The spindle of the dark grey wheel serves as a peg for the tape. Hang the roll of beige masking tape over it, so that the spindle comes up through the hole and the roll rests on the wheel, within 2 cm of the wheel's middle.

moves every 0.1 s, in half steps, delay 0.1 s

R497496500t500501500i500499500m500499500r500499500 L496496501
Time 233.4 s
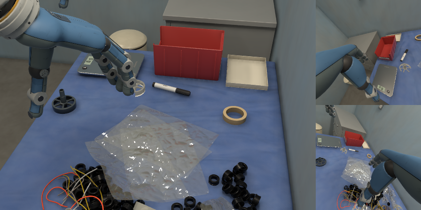C538 R456613409500600500582500557154t526483696i537667699m507668700r478668694e376477443 L442615547500600500418500443153t526517696i537333698m507332700r478331694e322503573

R505500506t500509502i500491501m500491500r500491500
R519506516t500512502i500487501m500488500r500488500
R540514530t500515501i500487500m500488500r500488500
R558522541t500511500i500488500m500488500r500488500 L498498501
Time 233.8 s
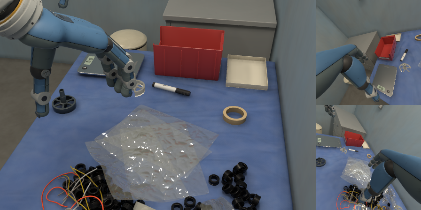C538 R459614411500600500582500557132t527496699i537652700m507656700r478656694e378478444 L442614547500600500418500443153t526517696i537333698m507332700r478331694e322502573

R580530553t500509499i500488500m500488500r500488500
R594536562t500510500i500487500m500488500r500488500
R604540569t500512500i500488500m500488500r500488500
R608542574t500512500i500490500m500488500r500488500
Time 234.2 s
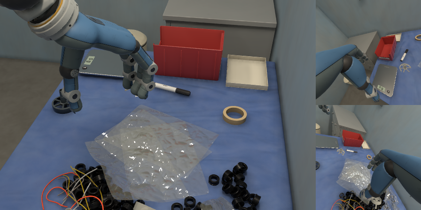C538 R471620419498600500582502557106t527508698i537638700m507642700r478642694e384483447 L442615547500600500418500443153t526517696i537333698m507332700r478331694e322503572

R609542576t500510500i500495500m500495500r500495500
R611542575t500502500i500497500m500495500r500495500
R611540575t500503500
R611540575i500497500m500499500
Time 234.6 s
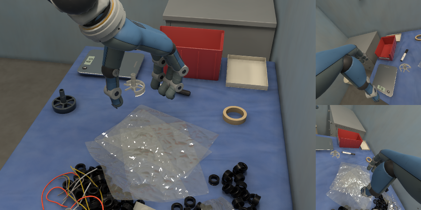C538 R491628432497600499582503557087t527518698i537630700m507631700r478631694e397495453 L442614547500600500418500443153t526517696i537333698m507332700r478331694e322502572

R610542577t500511499i500493499m500497499
R611542575t500503500i500498500m500498500
R612542576t500498500i500503500m500499500
R611542575
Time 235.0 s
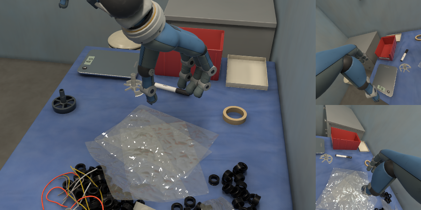C538 R510636444497600499582503557080t527523698i537627699m507629699r478631694e406506456 L442614547500600500418500443153t526517696i537333698m507332700r478331694e321502572

R611540575
R611542575
R612542576
R612542576
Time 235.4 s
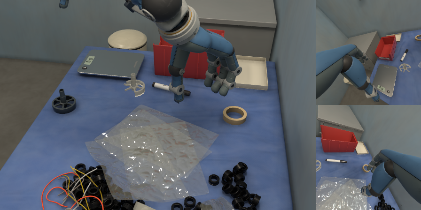C538 R526642455496600499582503557083t527520698i537630699m507630699r478631694e414517458 L442614547500600500418500443153t526517696i537333698m507332700r478331694e321502572

R612542573
R611544572
R600554567
R587570560
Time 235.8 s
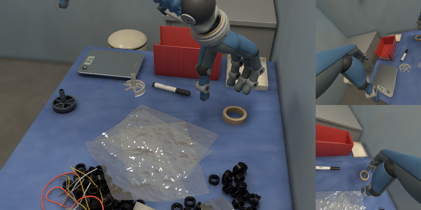C538 R544650467496600499582504557083t527520698i537630699m507630699r478631694e423535458 L442614547500600500418500443153t526517696i537333698m507332700r478331694e321502572

R564580545
R542582529
R521570514
R508552507
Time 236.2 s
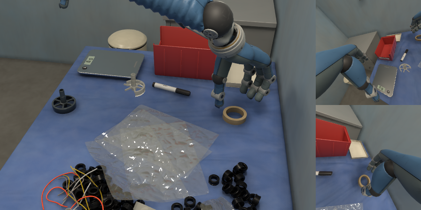C538 R555665474497600499582503557083t527520698i537630699m507630699r478631694e432557454 L442615547500600500418500443153t526517696i537333698m507332700r478331694e321502572

R501530502
R497514500
hold
hold
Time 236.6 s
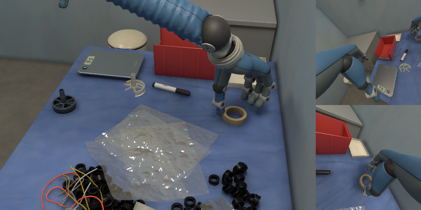C538 R555669475499600500582501557083t527520698i537630699m507630699r478631694e432559454 L442614547500600500418500443153t526517696i537333698m507332700r478331694e321502572

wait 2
R496496498
R496502498
R496506498499500498500
R496510498
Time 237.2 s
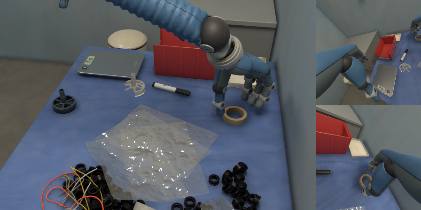C538 R556670475500600500582500557083t527520698i537630699m507630699r478631694e432559454 L442614547500600500418500443153t526517696i537333698m507332700r478331694e321502572

R496510498t500502500i500498500m500498500r500497500
R496510498t500504500m500499500
R496510498t500502500m500498500r500498500
R494510499t500503500i500498500m500499500r500497500
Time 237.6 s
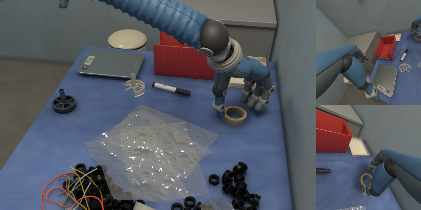C538 R556673474500600500582500557080t527523698i537628699m507628699r478628694e432561454 L442614547500600500418500443153t526517696i537333698m507332700r478331694e321502572

R494510499i500497500m500497500
R494510499t500503500i500498500m500499500
R496510498t499500500
R496510498t500502500i500499500m500499500
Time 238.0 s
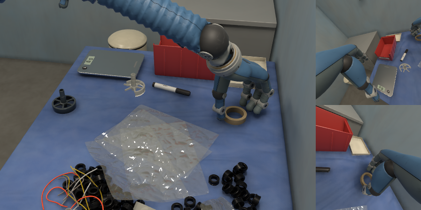C538 R556675474500600500582500557075t527525698i537626699m507626699r478626694e433562454 L442614547500600500418500443153t526517696i537333698m507332700r478331694e321502572

R496510498t500499500m500499500
R494510499
R494510499t500499500m500499500
R494494499
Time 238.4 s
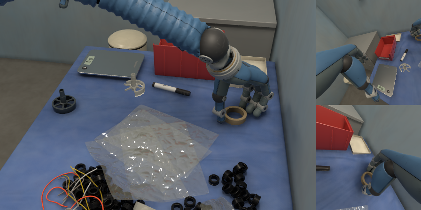C538 R556677474500600500582500557075t526525698i537625699m507626699r478626694e433564453 L442614547500600500418500443153t526517696i537333698m507332700r478331694e321502572

hold
hold
hold
Ri501500501
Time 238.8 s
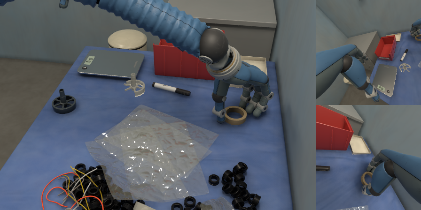C538 R556677474500600500582500557074t526525698i537625699m507625699r478626694e433564453 L442615547500600500418500443153t526517696i537333698m507332700r478331694e321502572

hold
Rt500502500i500498500m500498500r500497500
Rt500511500i500489500m500489500r500489500
Rt500512500i500487500m500488500r500488500
Rt500499500i500499500m500501500r500495500
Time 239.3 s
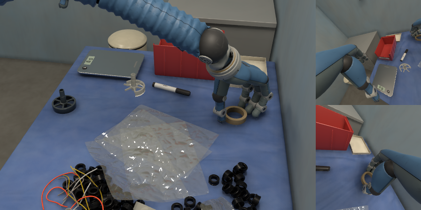C538 R556677474500600500582500557064t527529698i537617700m507619700r478616694e433564453 L442614547500600500418500443153t526517696i537333698m507332700r478331694e321502572

Rt500503499i500502499m500501499
Rt500508499i499500499m500500499
Rt500510499i499497499m500498499
Rm500497499
Rt500510499i500493499m500494499r500498500
hold
Rr500498500
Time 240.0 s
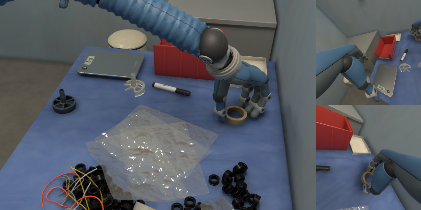C538 R556677474500600500582500557062t527531698i537618699m507620699r478614694e433564453 L442614547500600500418500443153t526517696i537333698m507332700r478331694e321502572

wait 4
R493492500
R492490499
hold
hold
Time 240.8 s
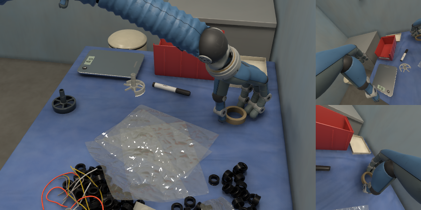C538 R555677474500600500582500557061t526531698i537617699m507619699r478614694e433563454 L442614547500600500418500443153t526517696i537333698m507332700r478331694e321502572

hold
hold
R492484499
R487472500
R477450502502498499500
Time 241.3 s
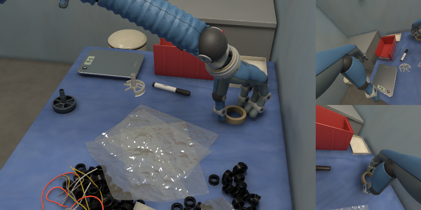C538 R555676474500600500582500557061t526531698i537617699m507619699r478614694e433563454 L442615547500600500418500443153t526517696i537333698m507332700r478331694e321502572

R466434505500494500500
R448418507500488500500
R429410508498482501500
R403414510500476503500
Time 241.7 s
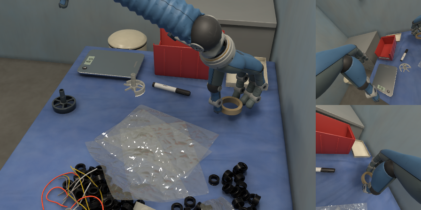C538 R548665475502600500579498561061t526531698i537617699m507619699r478614694e428548458 L442614547499600500418500443153t526517696i537333698m507332700r478331694e321502573

R384424512500474503500
R368444514499474506500
R360464517499474506500
R356478518498474507500
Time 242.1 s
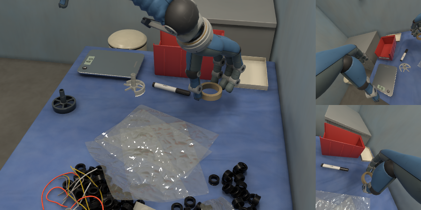C538 R529655477504600501570497571061t526531698i537617699m507619699r478614694e418530463 L442614547499600500418499443153t526517696i537333698m507332700r478331694e321502572

R352488519499472508500
R352490519499472508500
R352492519499474508500
R352492519500474507500
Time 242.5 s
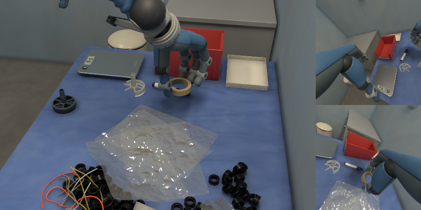C538 R509653479503600501561498579061t526531698i537617699m507619699r478614694e410521466 L442615547499600500418499443153t526517696i537333698m507332700r478331694e322502572

R352492519498474507500
R352492519499472506500
R352492519498472507500e460454497
R352492519499474508500e466448481
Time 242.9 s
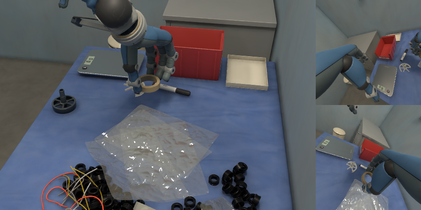C538 R483652482504600500548498588061t526531698i537617699m507619699r478614694e397510470 L442614547499600500418499443153t526517696i537333698m507332700r478331694e322502572

R352492519499474508500e472438463
R350490517500474507500e473442460
R352490519500474507500e470448467
R352490519502476506500e473448460
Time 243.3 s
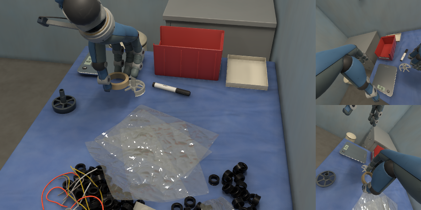C538 R463651484503600500537499593061t526531698i537617699m507619699r478614694e392501466 L442614547499600500418500443153t526517696i537333698m507332700r478331694e322502572

R352492519501480504500e467454470
R354492519501486504500e468454464
R358494517e467458470
R375504516e476476485
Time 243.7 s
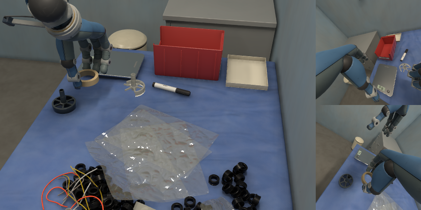C538 R440651486503600500528499596061t526531698i537617699m507619699r478614694e384491461 L442614547499600500418500443153t526517696i537333698m507332700r478331694e322503572

R397518512e499492488
R429532508e529508486
R456536505e543518488
R478526504e541518492
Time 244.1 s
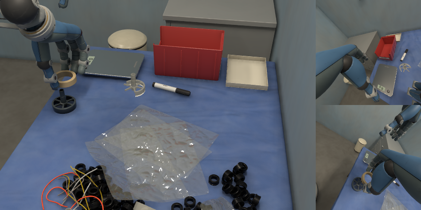C538 R424654488502600500527499596061t526531698i537617699m507619699r478614694e379487460 L442614547500600500418500443153t526517696i537333698m507332700r478331694e322503572

R488514501501498504500e531514494
R494502502e519510496
hold
hold
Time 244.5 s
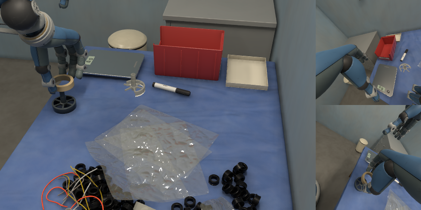C538 R422657488500600500526500597061t526531698i537617699m507619699r478614694e383489459 L442614547500600500418500443153t526517696i537333698m507332700r478331694e322502572

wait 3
R497498500
Rt499510498
R498498501
hold
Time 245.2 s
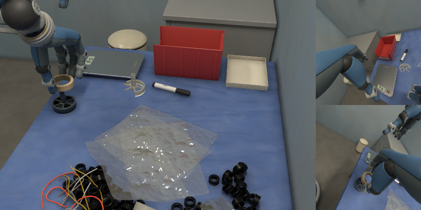C538 R422657488500600500526500597061t526531698i537617699m507619699r478614694e383489459 L442614547500600500418500443153t526517696i537333698m507332700r478331694e322503572

hold
R493508500
R490520500
R489538498
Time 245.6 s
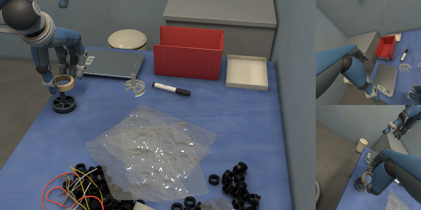C538 R422657489500600500526500597061t526532698i537617699m507620699r478614694e383489459 L442614547500600500418500443153t526517696i537333698m507332700r478331694e322503572

R493550500
R494556499
R497552500
R497540500
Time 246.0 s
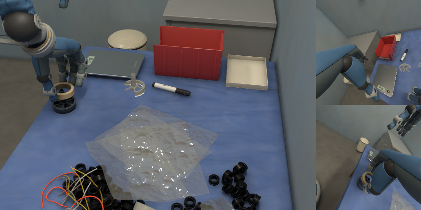C538 R422667489500600500526500597061t526532698i537617699m507620699r478614694e389498465 L442615547500600500418500443153t526517696i537333698m507332700r478331694e322502572

R497528500
hold
hold
hold
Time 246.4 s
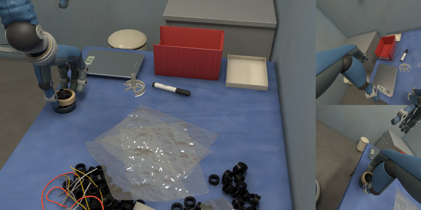C538 R422671488500600500526500597061t526532698i537617699m507620699r478614694e392501467 L442614547500600500418500443153t526517696i537333698m507332700r478331694e322502572

hold
R497498500
R497502500
R497506500
R498510501
R498512501
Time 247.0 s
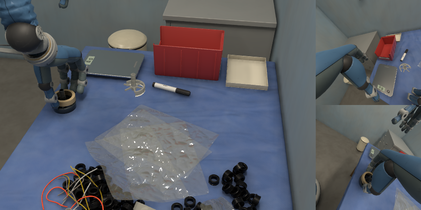C538 R422671488500600500526500596061t526532698i537617699m507620699r478614694e392502467 L442614547500600500418500443153t526517696i537333698m507332700r478331694e322502572

R496512501t501506499i500497500m500497499
Rt500501500i500499500m500499500
R497496500t500499500i500501500m500501500r500501500
Rt500498500i500503500m500503500r500503500
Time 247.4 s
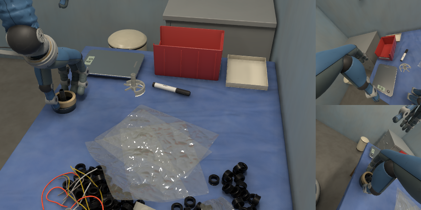C538 R422673489500600500526500596062t526531697i537617700m507620699r478614694e393503468 L442614547500600500418500443153t526517696i537333698m507332700r478331694e322502572

Rt500497500i500504500m500504500r500504500
Rt500495500i500506500m500505500r500507500
Rt500493500i500507500m500506500r500512500
Rt501495500m500503500
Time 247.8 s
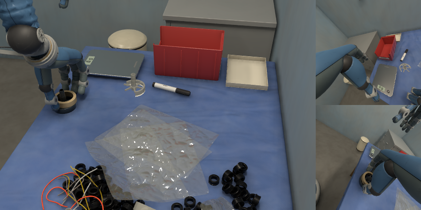C538 R422672488500600500526500596070t525527698i537622700m507624699r478619694e393503467 L442615547500600500418500443153t526517696i537333698m507332700r478331694e322503572

R497490500
R497478500
R497458500
R498436501
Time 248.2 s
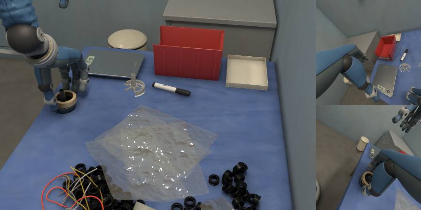C538 R422672488500600500526500597079t526522698i537627699m507628699r478628694e393502467 L442615547500600500418500443153t526517696i537333698m507332700r478331694e322502572

R502414496t500492500i500508500m500507500r500508500
R509392488t500491500i500509500m500508500e452418429
R522390473r500506500
R539404456
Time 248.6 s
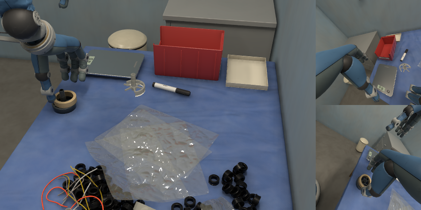C538 R423658487500600500526500597094t526515698i537635700m507634699r478635694e383488456 L442614547500600500418500443153t526517696i537333698m507332700r478331694e322503572

R548428447
R548452447
R537470460
hold
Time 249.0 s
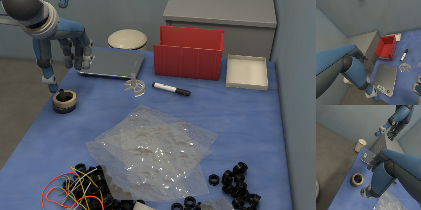C538 R429647481500600501526499597096t526514698i537636699m507635699r478636694e383482445 L442614547500600500418500443153t526517696i537333698m507332700r478331694e322503572

R506490491
hold
hold
R497498500
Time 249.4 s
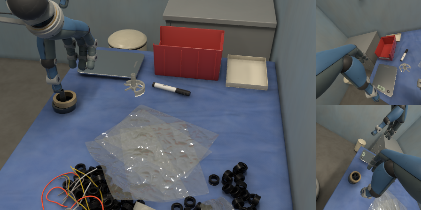C538 R432645478500600501526499597096t526514698i537636699m507635699r478636694e384481442 L442614547500600500418500443153t526517696i537333698m507332700r478331694e322503572

hold
hold
hold
hold
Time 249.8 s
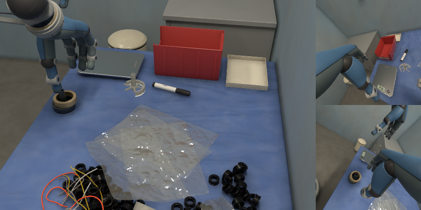C538 R432645478500600500526500596096t526514698i537636699m507635699r478636694e384481442 L442614547500600500418500443153t526517696i537333698m507332700r478331694e322503572

hold
hold
hold
hold
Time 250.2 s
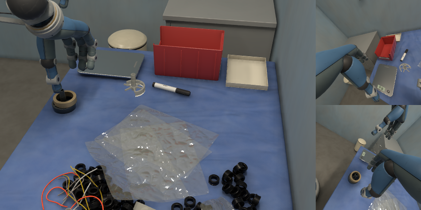C538 R432645478500600500526500596096t526514698i537636699m507635699r478636694e384481442 L442614547500600500418500443153t526517696i537333698m507332700r478331694e322503572

hold
hold
hold
hold
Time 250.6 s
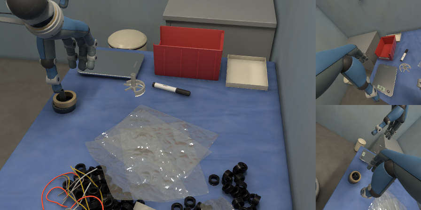C538 R432645478500600500526500596096t526514698i537636699m507635699r478636694e384481442 L442614547500600500418500443153t526517696i537333698m507332700r478331694e322503572

done
